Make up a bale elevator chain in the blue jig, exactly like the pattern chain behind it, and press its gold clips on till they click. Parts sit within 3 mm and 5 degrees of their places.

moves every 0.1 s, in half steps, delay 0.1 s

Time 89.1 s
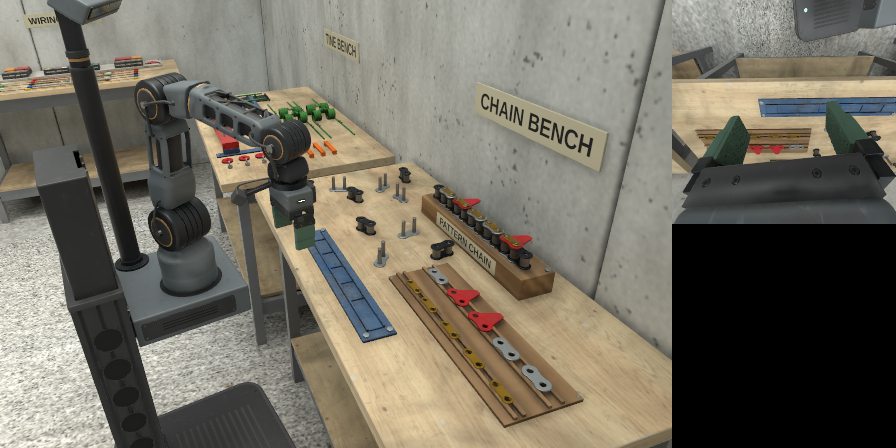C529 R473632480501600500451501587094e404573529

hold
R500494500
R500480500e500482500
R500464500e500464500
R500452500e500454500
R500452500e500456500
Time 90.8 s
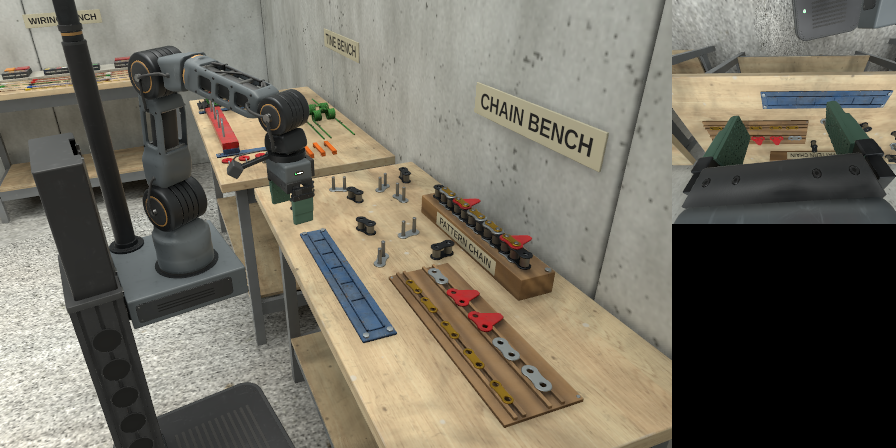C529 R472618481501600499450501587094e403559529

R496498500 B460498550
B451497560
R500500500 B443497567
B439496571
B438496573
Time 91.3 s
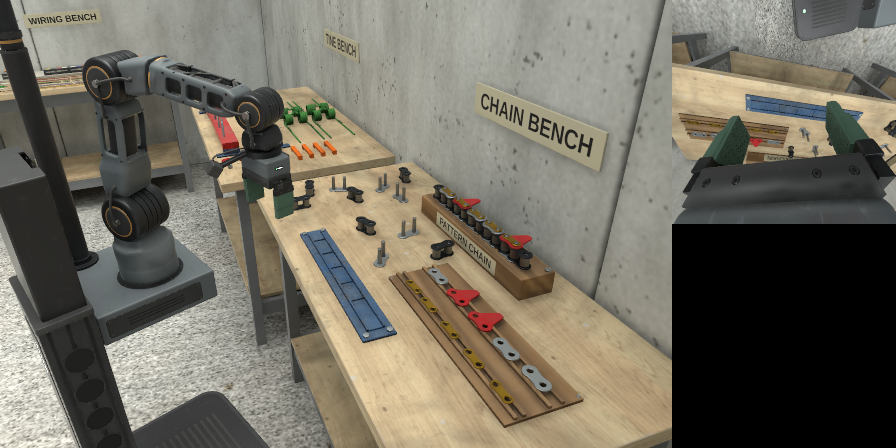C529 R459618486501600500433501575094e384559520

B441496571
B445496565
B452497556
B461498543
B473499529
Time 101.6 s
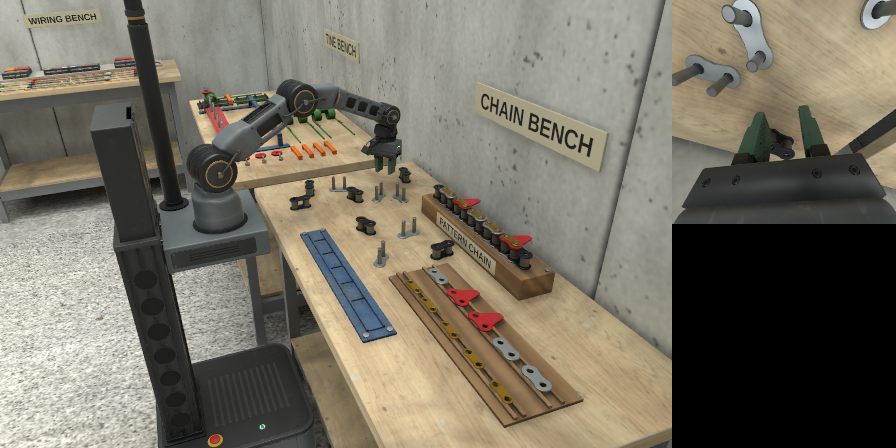C529 R533678668500600500415500553036e466601625

R493474475500496500500
R484468450500494500500
R478482434500492500500
R475504430500490500492
R484524448
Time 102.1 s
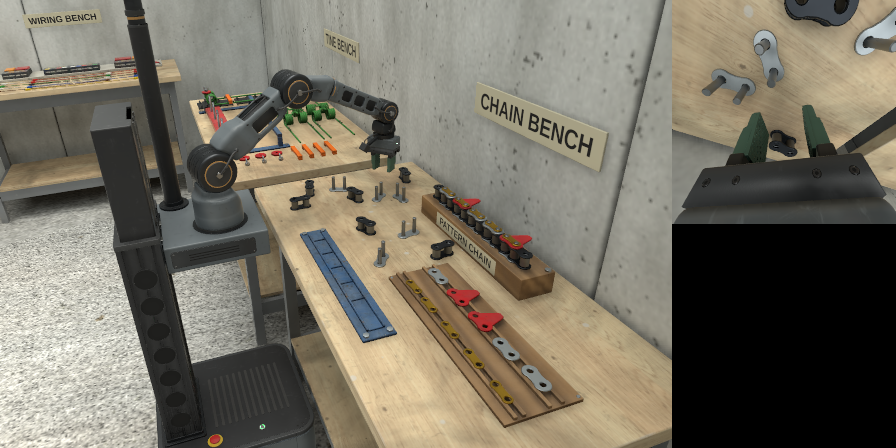C529 R531672659500600500413500550044e462592620

R491530473
R497522492
hold
hold
hold
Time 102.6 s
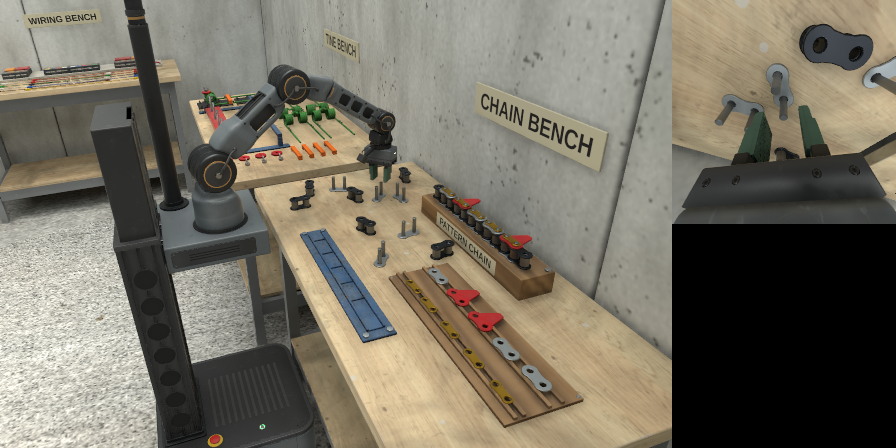C529 R528678652500600500412500548036e462589617

R494504487500496500487
R491510475500494500500
R493530479
R497550492500498500500
R500548500
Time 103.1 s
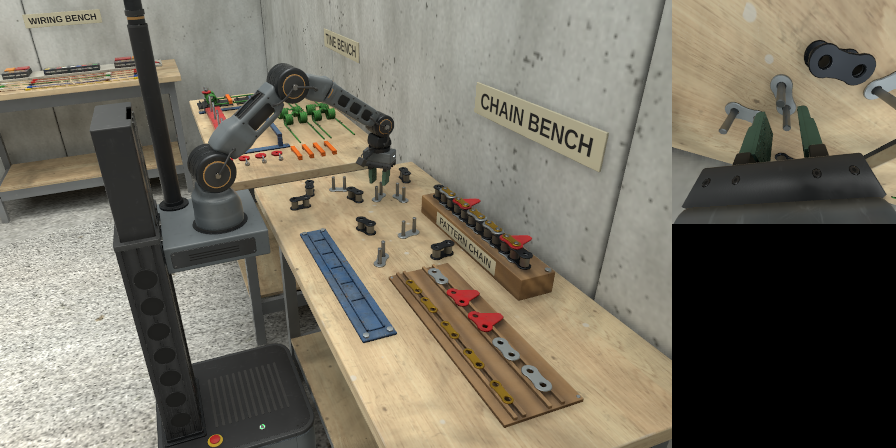C529 R527680648500600500411500545029e462588616

R500530500
hold
R500504500
hold
R500500500500500500477
hold
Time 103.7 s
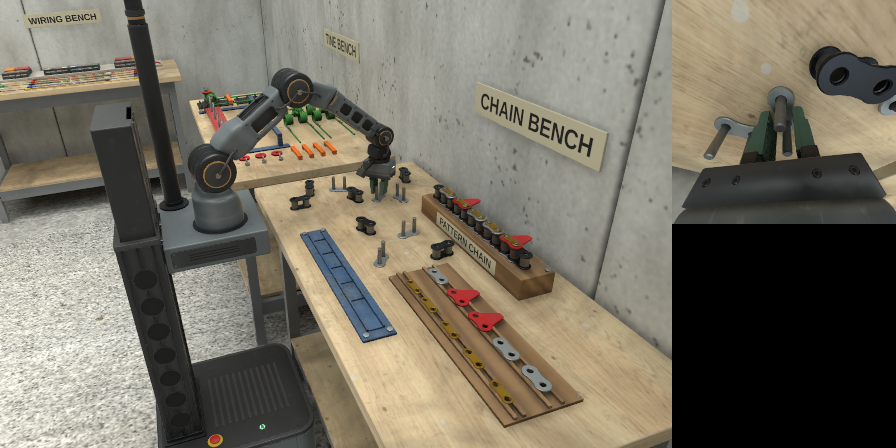C529 R527688648500600500411500545023e464591617

hold
hold
hold
hold
hold
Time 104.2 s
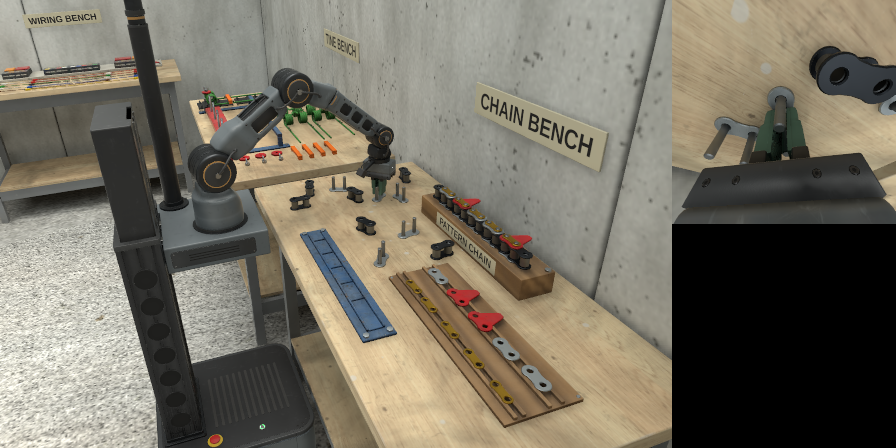C529 R527688648500600500411500545010e464591617

hold
R500486500
R500462500
R498434496498496500500
R495408489496490498500
R482412466496484498500
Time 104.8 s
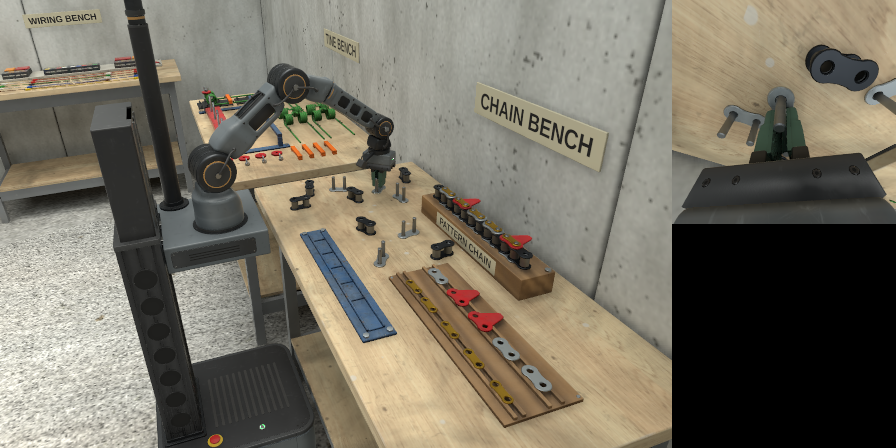C529 R527678648500600499410501543010e461588616

R464440434494478499500
R451472411492476499500
R446488404492474499500
R444496400490472501500
R446500400490472501500
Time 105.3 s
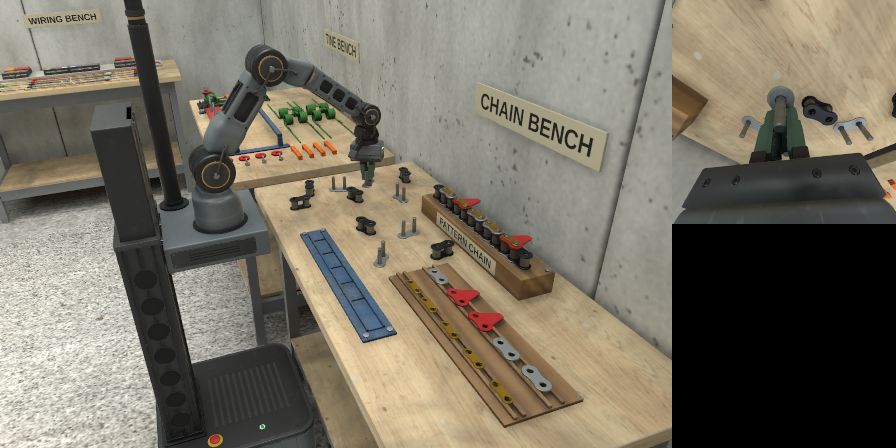C529 R516667628503600493403505523010e449573605

R446502400490472501500
R444500400488470501500
R444498400488470501500
R444500400490472501500
R446500402490474501500
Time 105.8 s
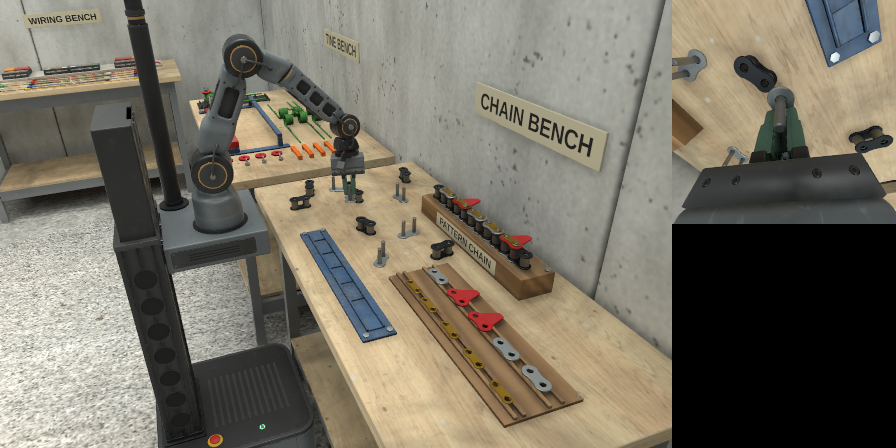C529 R501667601506599485400505495010e436564595

R446500400488474501500
R444502400488474503500
R446508402490476503500
R453524415492480503500
R464546436492484503500
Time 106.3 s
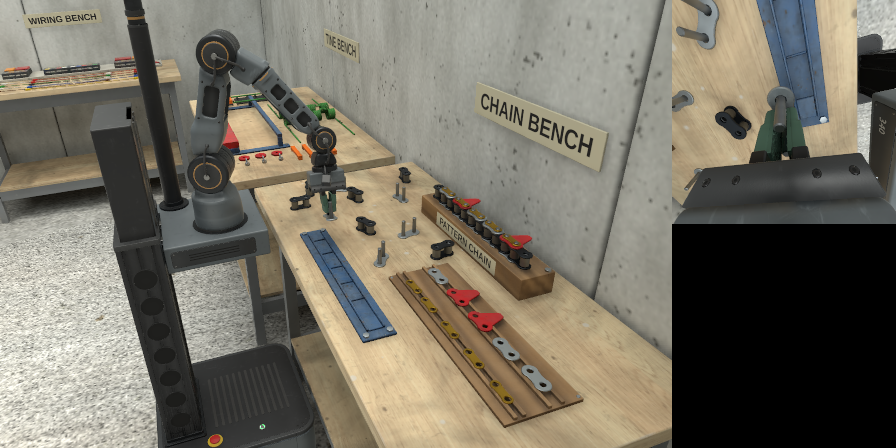C529 R486668575508597478404502472010e423560588

R479556462494490501500
R492552485
R498534496
R500514500
hold
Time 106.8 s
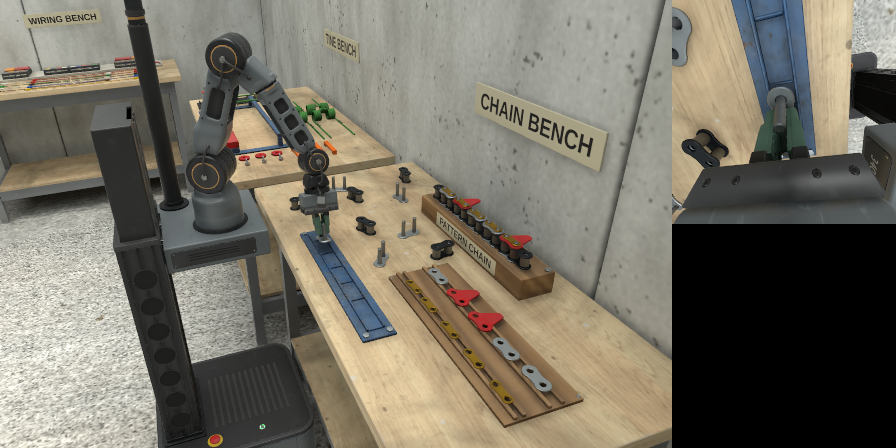C529 R482680568509597475406500467010e430562585

hold
R498500502
R497502504
R498506504
R500512502
R500516500
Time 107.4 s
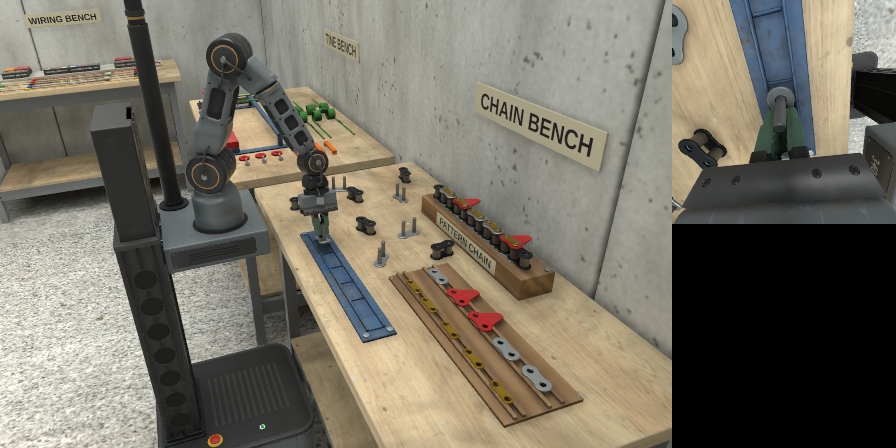C529 R482681568509596475406501467010e430562585

R498516500
R498510504502500500500
R499504506506500501500
R498504502515500504500
R500506498521500508500
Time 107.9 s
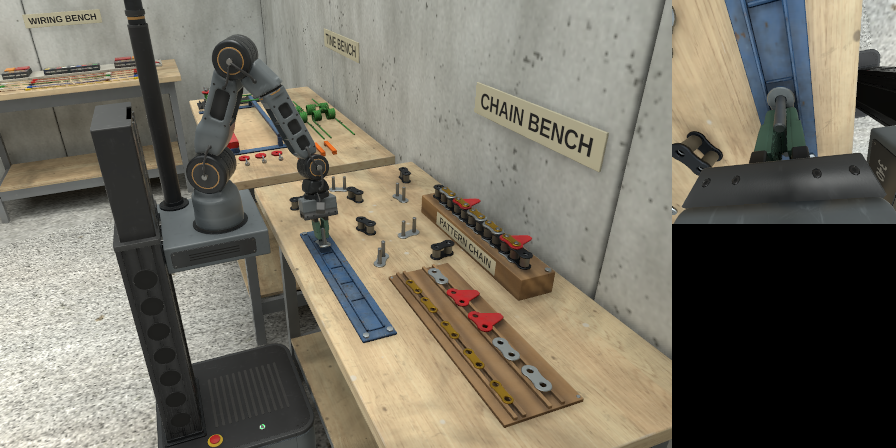C529 R482684569509597477406501467010e433563585

R500508496523500509500
R502508496523500509500
R502506496519500506500
R504504498514500502500
R502502498
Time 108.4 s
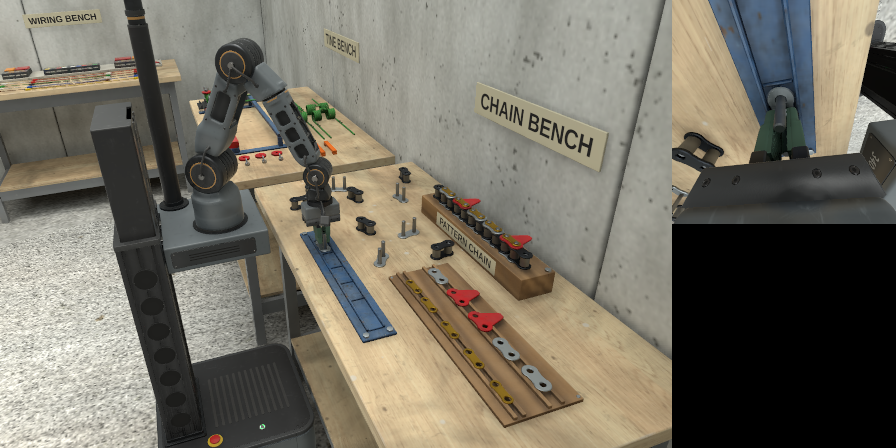C529 R482686568502600497406501467010e437565580

hold
hold
R500502500500500500510
R500502500500500500508
hold
hold
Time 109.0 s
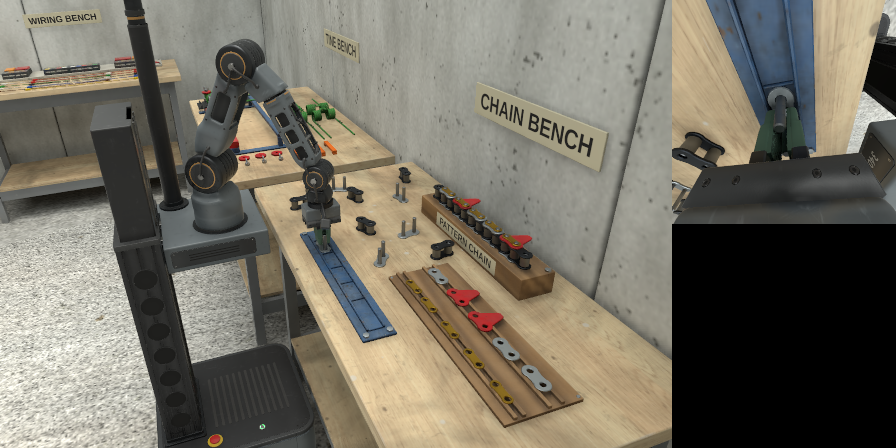C529 R482686567501600500406501467011e437565580

hold
hold
R500498500500500500514
R500486500500500502500
R500472500
R500456500
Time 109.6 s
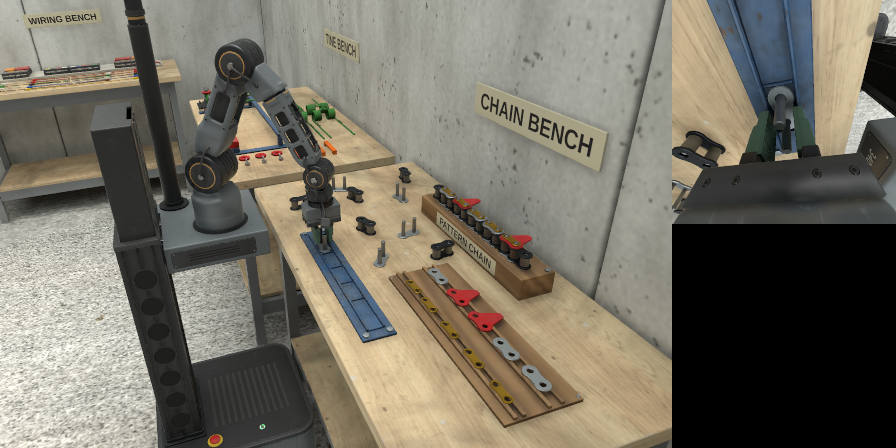C529 R482684567501600500406501467029e437565580

R500446504500498500500
R501450528500494500500
R505460556500486500500
R508476580500476500500
R507490594500468500500
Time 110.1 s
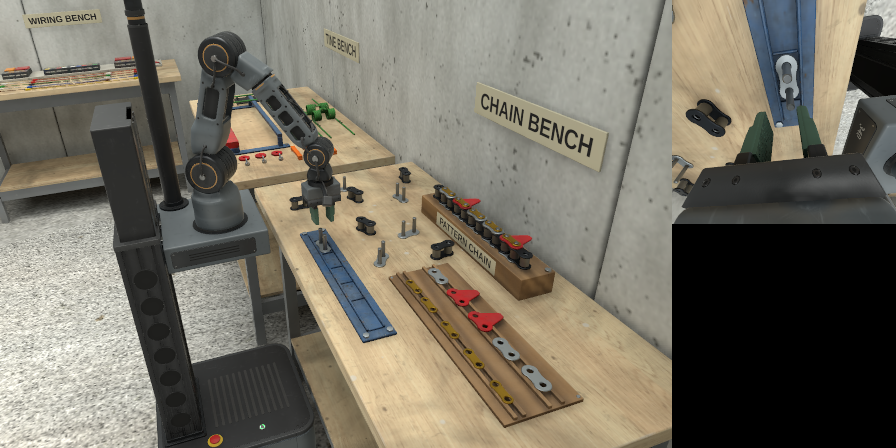C529 R483673573501600500408501462032e426561584

R508498600500464500500
R508502598500464500500
R509502594502464500500
R509502592502464502503
R507500588502464502500
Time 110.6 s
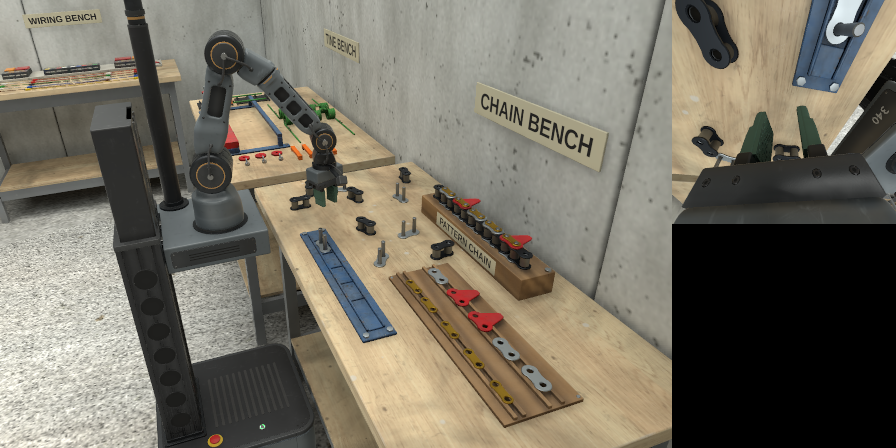C529 R485672601501600500426501433032e426561591

R507502588502464500500
R509502588502464500500
R509502588500464500500
R509500588500464500500
R507500590502462500500
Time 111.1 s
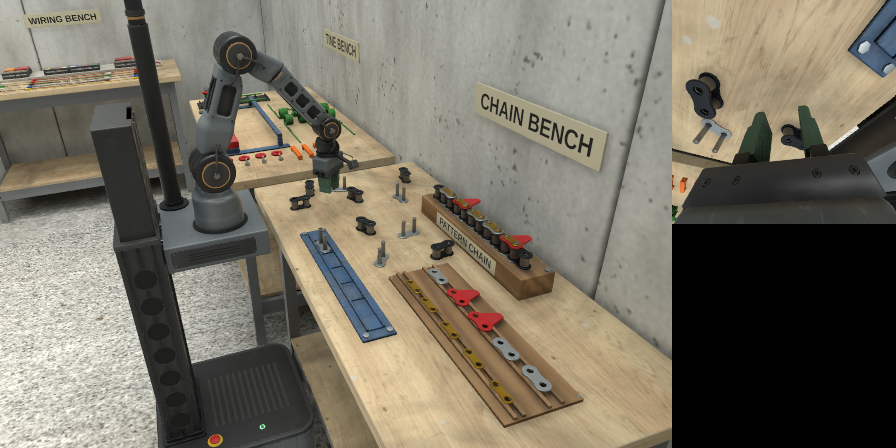C529 R487672625501600500452500412035e431563598

R507502592502464500500
R509502594500464500500
R510502600500464500500
R510502600502466500500
R509510594502470500500
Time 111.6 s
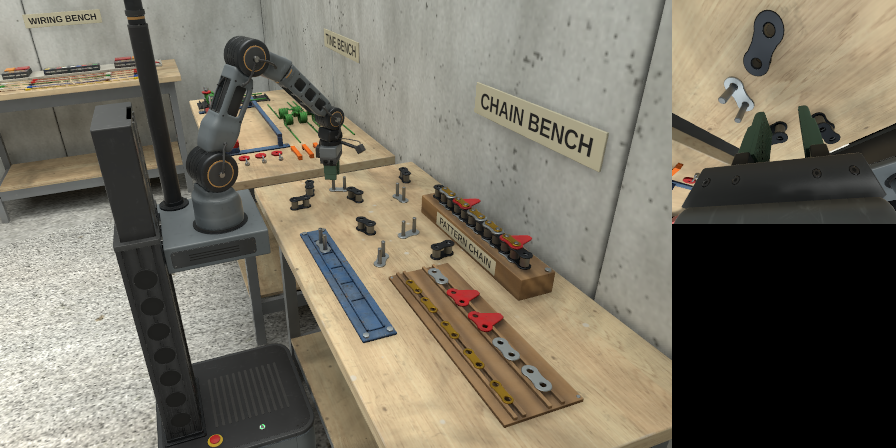C529 R489672650501600500484500401035e436568609

R508518582502476500500
R505526556
R504528530500496500500
R501518512
hold
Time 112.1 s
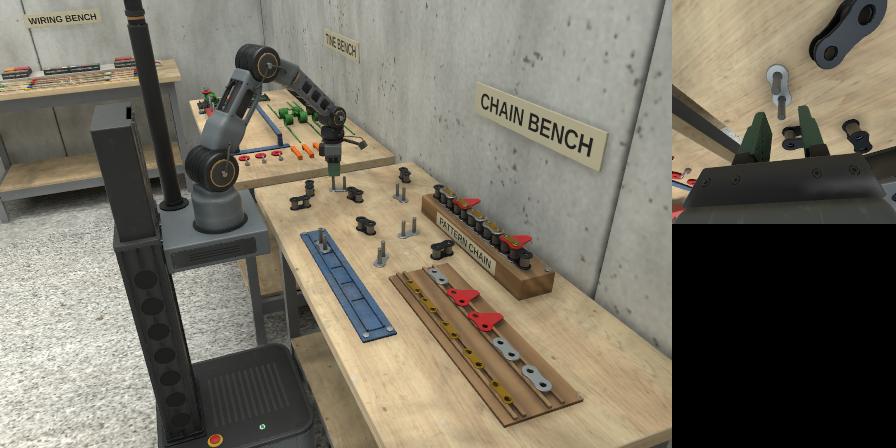C529 R490677666501600500498500400035e441574620

hold
hold
R514504500502504500488
R524512501502508502500
R518532500
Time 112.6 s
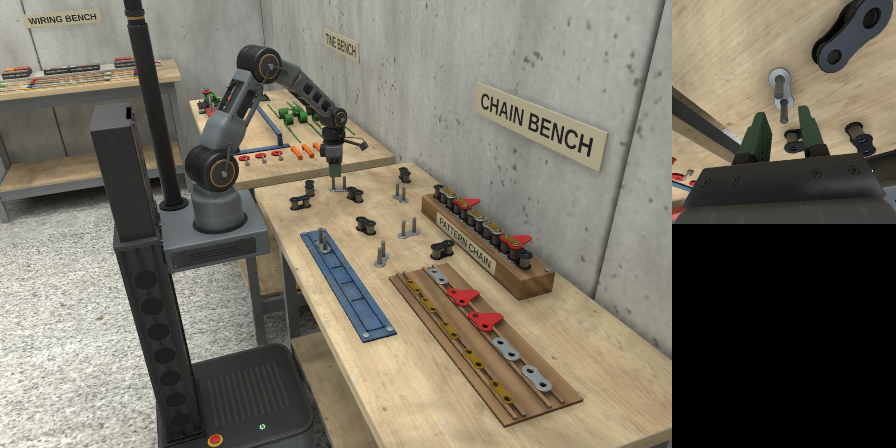C529 R492678667501600501496501400034e442575621

R506550499500502500500
R500546500
R500530500
R500514500
hold
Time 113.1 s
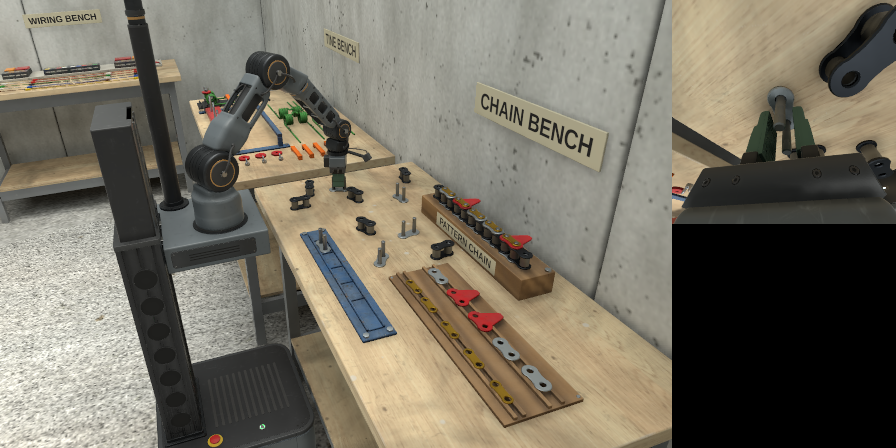C529 R493688667500600501494501400023e447580624

hold
R500498500500500500477
hold
R500500500
hold
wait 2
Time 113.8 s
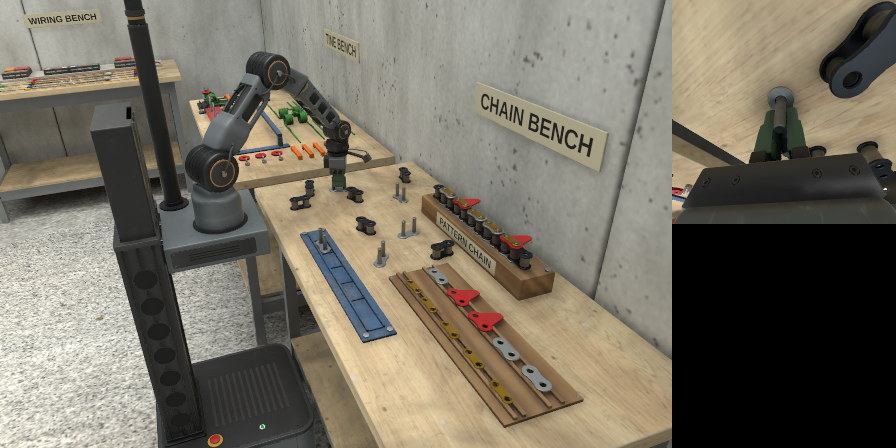C529 R493688667500600501494501400011e447581624

R500496500
R500474500
R500448498500502500500
R499420492498508498500
R499408478496516498500
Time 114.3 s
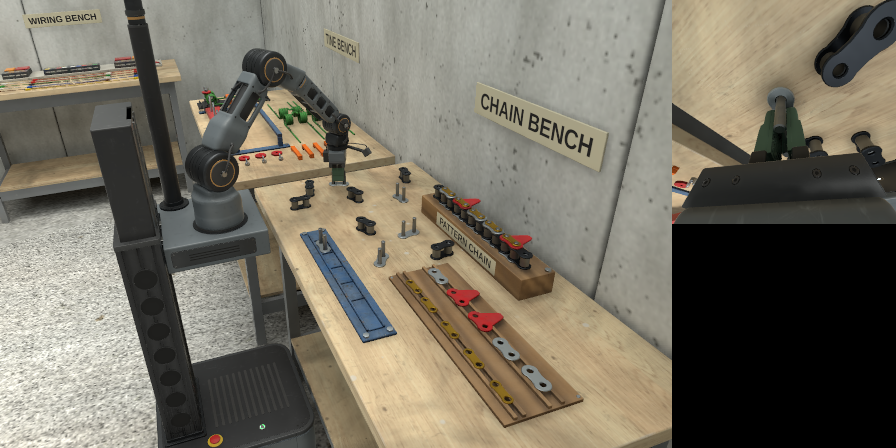C529 R493681666501600501493501400010e445578623

R497426444496522498500
R495454410494526499500
R495482392494528497500
R497494388494530497500
R494500388494532497500
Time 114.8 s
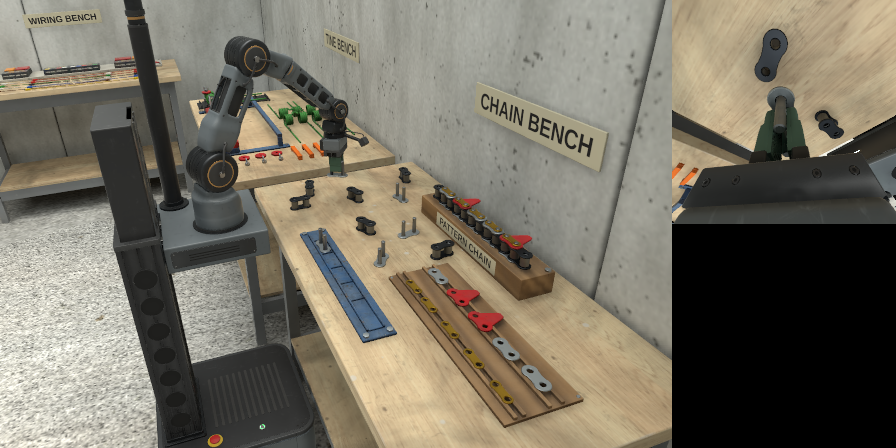C529 R492667646503600496471497404010e436568610

R494500386493532495500
R494500386493532495500
R496500386493534495500
R496500386493536495500
R494500386491534493500
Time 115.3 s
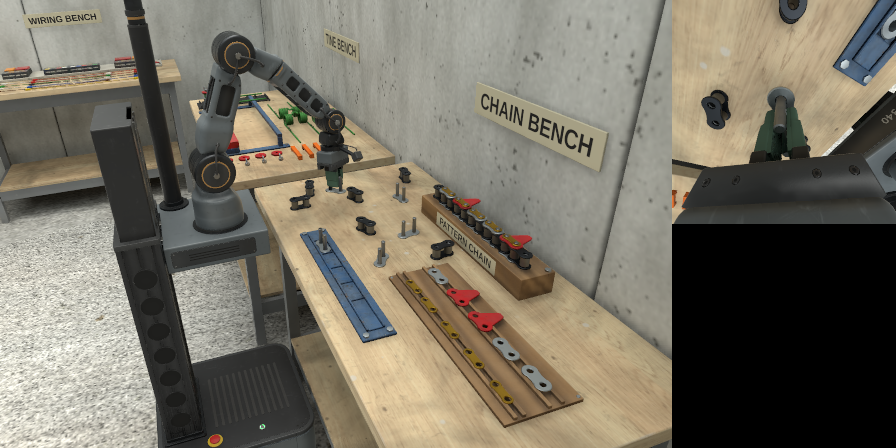C529 R491667616505599490443495418010e430563598

R494500384491534493500
R494500386493532493500
R496500386495532493500
R497500388495532491500
R496500386493532491500
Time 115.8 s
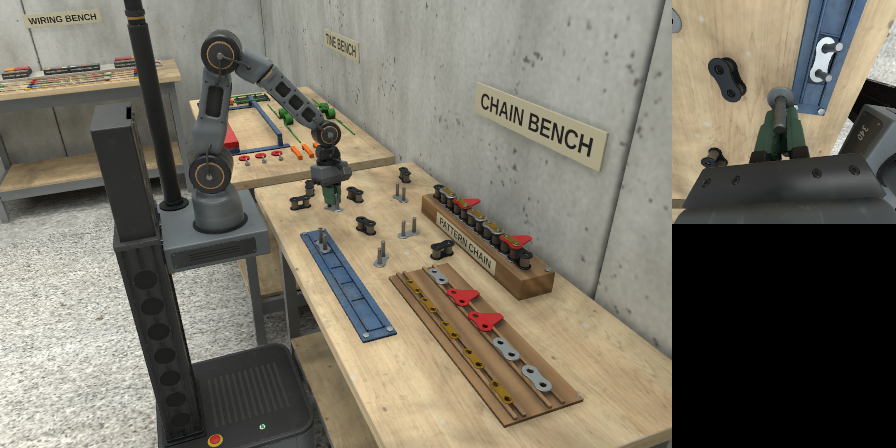C529 R490667585507598483421495439010e425561590

R494502386493530493500
R494506386495528493500
R495514392495526493500
R498536414495520493500
R499554440495514495500
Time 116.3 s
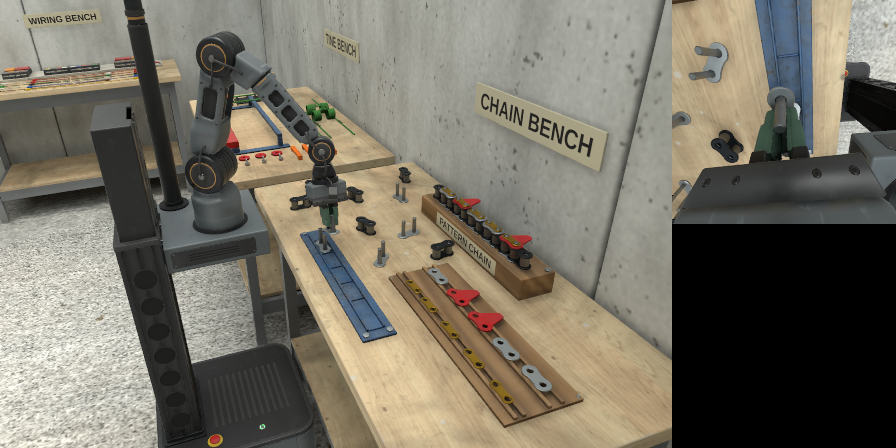C529 R489669556509597477407500462010e425561583

R498556470498508498500
R501544490
R500524500
hold
hold
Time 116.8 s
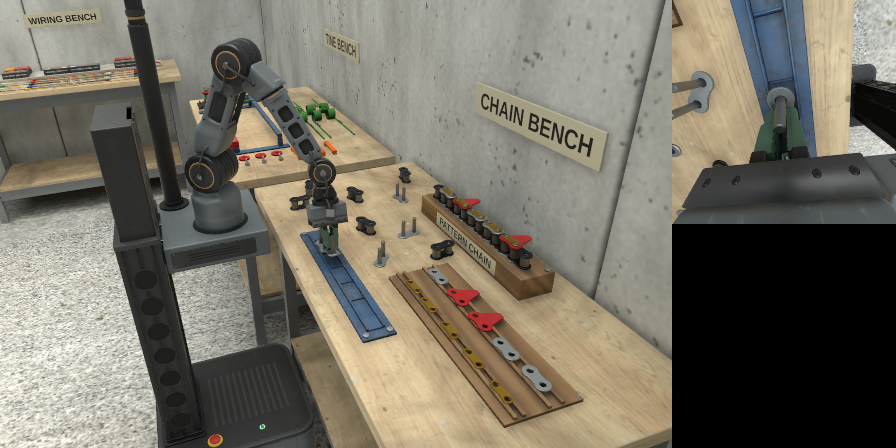C529 R488680550509597476406500467010e435564579

R500500500
R500502500
R500508498
R500512498
R500514500
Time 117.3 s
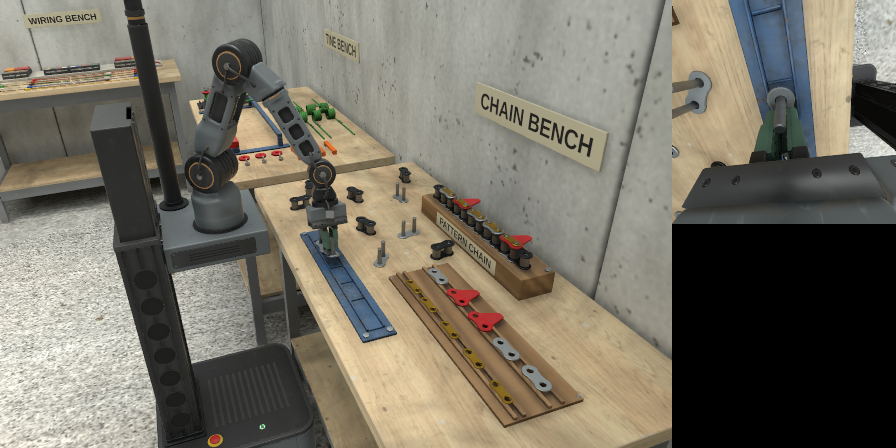C529 R488681550509597476406500467010e436565578

R500514502
R498510504502500500500
R498506504506500501500
R498504500513500505500
R500506496521500508500
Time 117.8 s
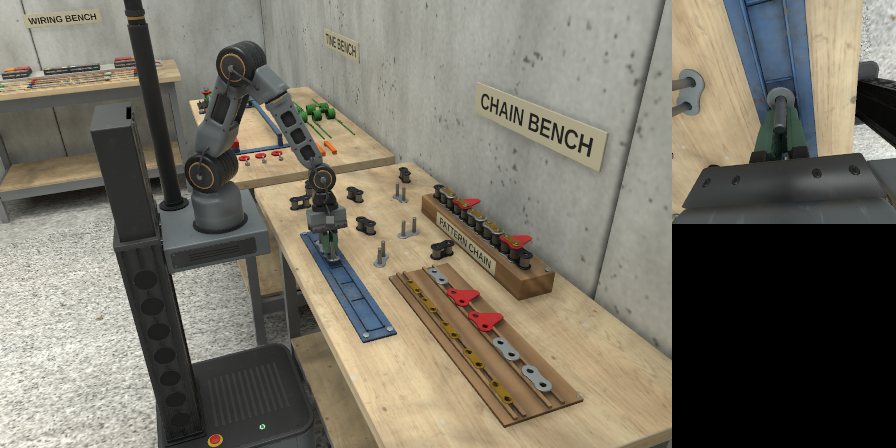C529 R488684551508597479406501467010e438566577

R502508496525500509500
R502508496523500507500
R503506496519500506500
R503506496513500505500
R502504498506500501500
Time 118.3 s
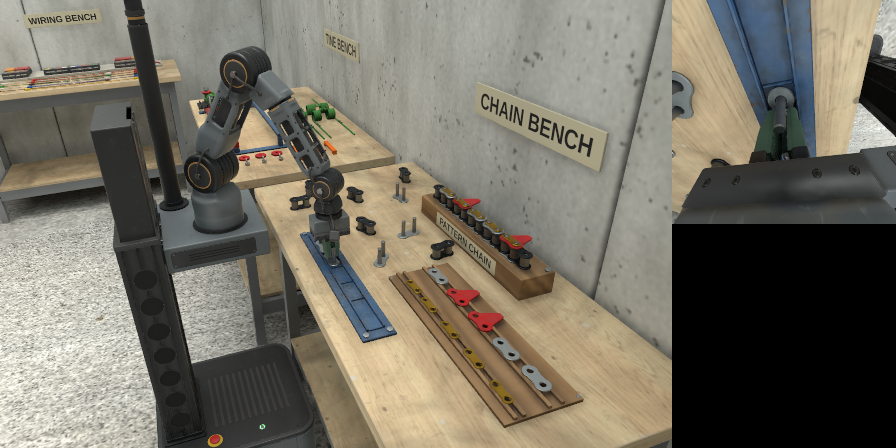C529 R489686549501600498406501467010e441568572

hold
hold
R500502500500500500510
R500502500500500500508
hold
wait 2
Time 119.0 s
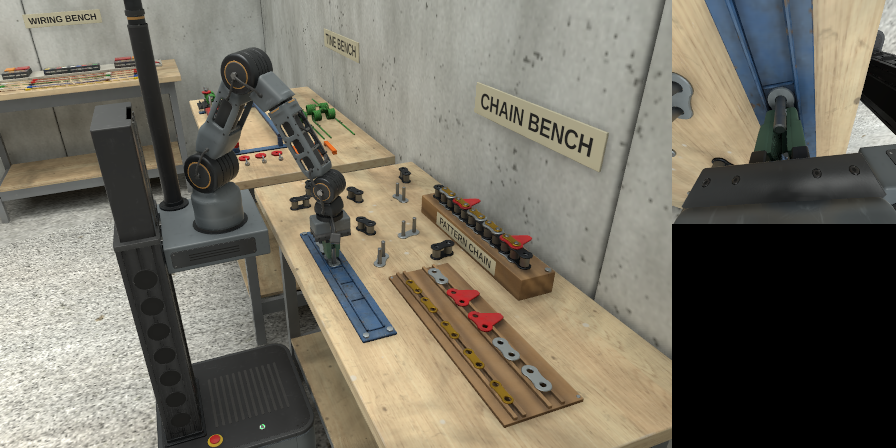C529 R489686549501600500406501467013e442569571

hold
R500498500500500500514
R500486500
R500472500
R500456500
R502448504
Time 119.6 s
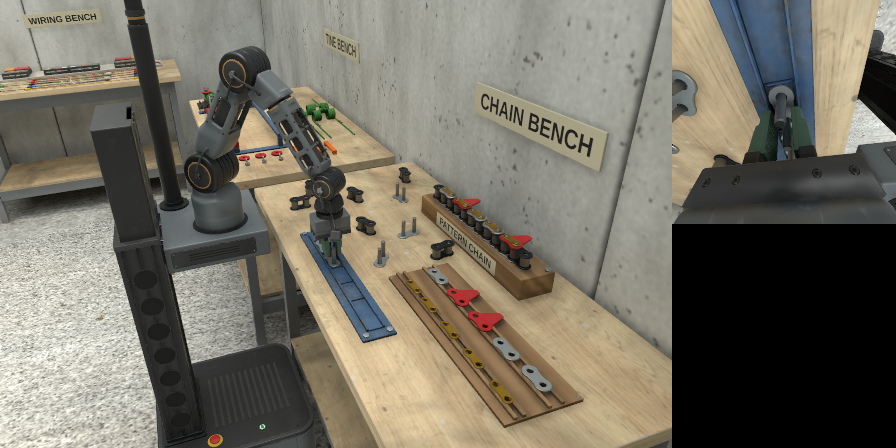C529 R489683549501600500406501467024e440568572

R513450525
R526458551500498500500
R541476576500496500500
R549492591500496500500
R552500596500496500500
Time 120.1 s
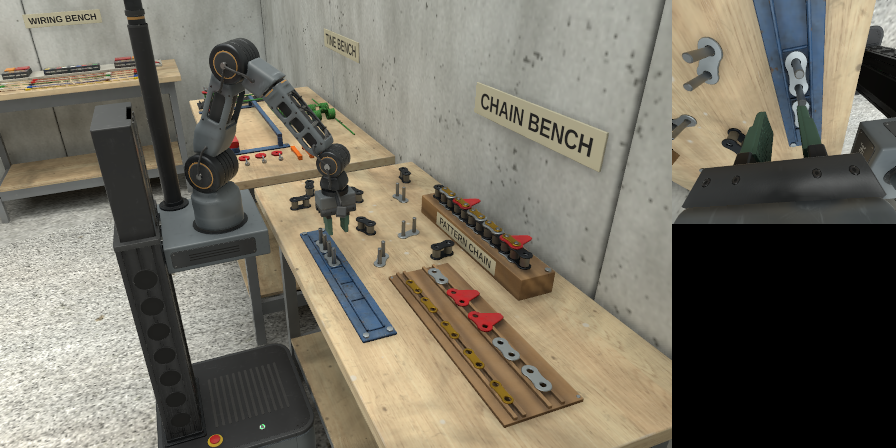C529 R494672559501600500406501466032e435564579

R552502596500496500500
R550502597
R552502596502496500503
R552500598502496500500
R552500596500496500500
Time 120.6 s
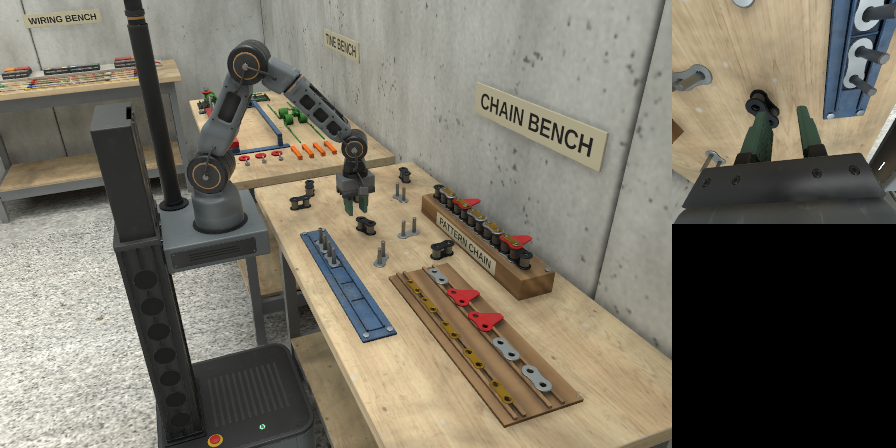C529 R508672585501600500407501462032e443567587

R552500598500494500500
R552502598
R552502596502496500500
R554500596502496500500
R554500598502496500500
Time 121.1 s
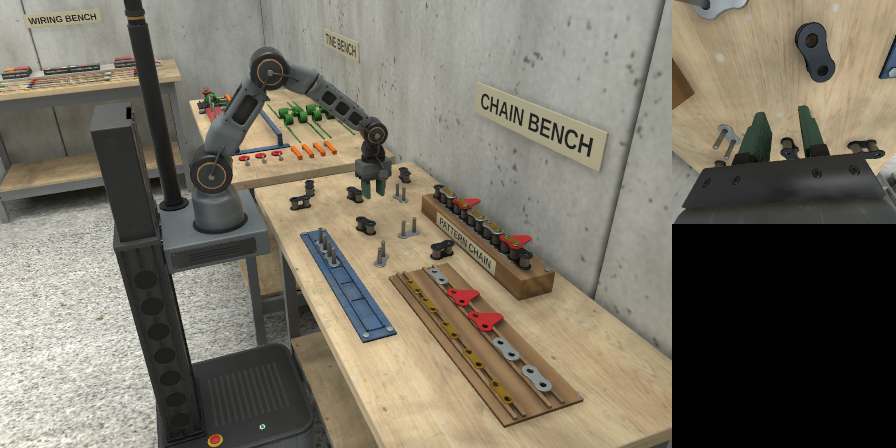C529 R521672612500600500409500459035e453574597

R552500598502496498500
R552500598500496498500
R552502596500496500500
R549510589502496500500
R542518578
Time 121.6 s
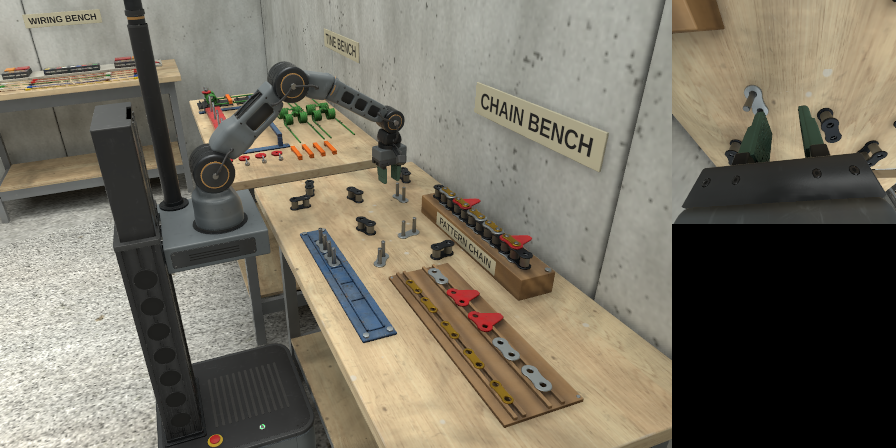C529 R535672638500600500411500455035e463587610

R529524553
R518530530
R507520511
hold
hold
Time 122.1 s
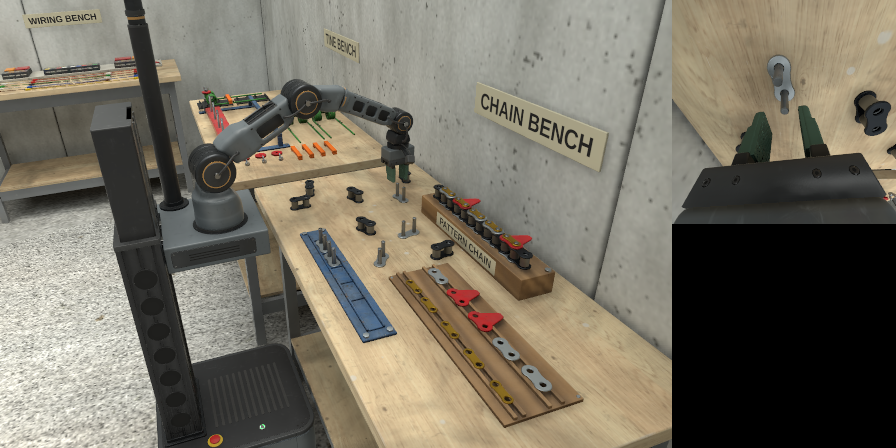C529 R542677651501600501411501454035e469599617

hold
R509504477500498500488
R517510458
R514532466498498500500
R505550487
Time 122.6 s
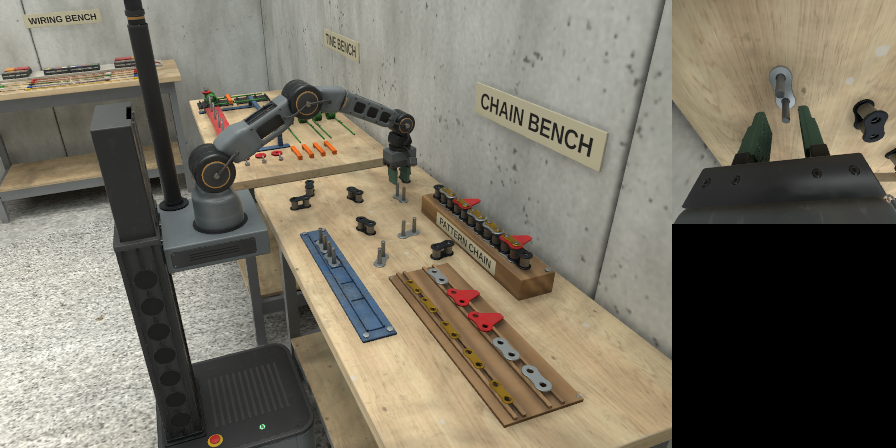C529 R544678646501600501411501454035e470599615

R498548500
R500530500
R500514500
hold
hold
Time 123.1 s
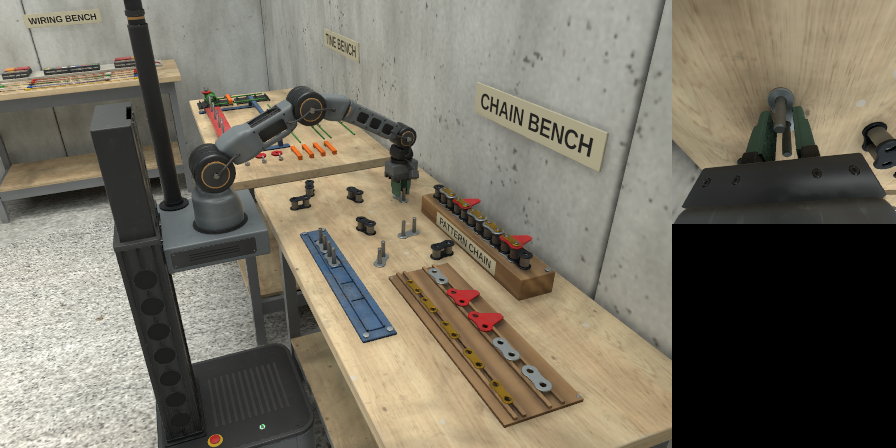C529 R544688645501600500412500453023e473604615

R500500500500500500477
R500500500
hold
hold
hold
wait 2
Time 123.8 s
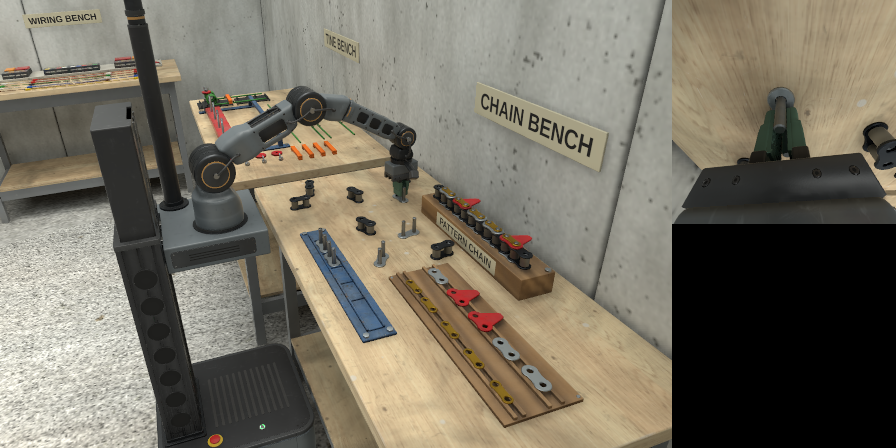C529 R544688645501600500412501453011e473604615

hold
R500496500
R500476500
R500450498
R497422494
R492408483498502498500
